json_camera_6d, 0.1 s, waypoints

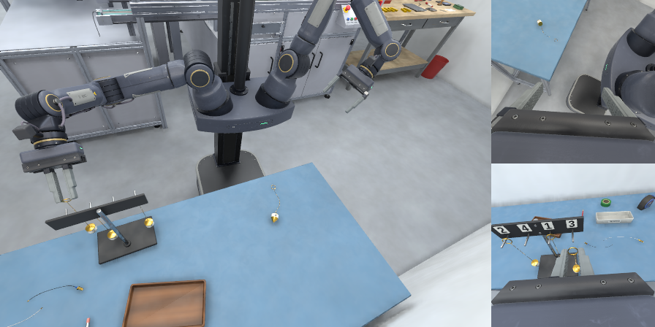R -435 79 543, 27 96 0, -91 26 -33, 19. L 354 -247 868, -67 67 31, -59 -74 34, 110. Camera 724, 10 -62 -77
{"right": {"position": [-0.435, 0.079, 0.543], "rotation": [0.316, -0.086, -0.945, -0.910, 0.256, -0.327], "gripper": 0.019}, "left": {"position": [0.354, -0.247, 0.868], "rotation": [-0.456, -0.042, -0.889, -0.587, -0.737, 0.336], "gripper": 0.110}}

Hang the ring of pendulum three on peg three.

{"right": {"position": [-0.437, 0.080, 0.542], "rotation": [0.317, -0.087, -0.944, -0.910, 0.252, -0.329], "gripper": 0.011}, "left": {"position": [0.355, -0.247, 0.869], "rotation": [-0.457, -0.046, -0.888, -0.586, -0.736, 0.340], "gripper": 0.110}}
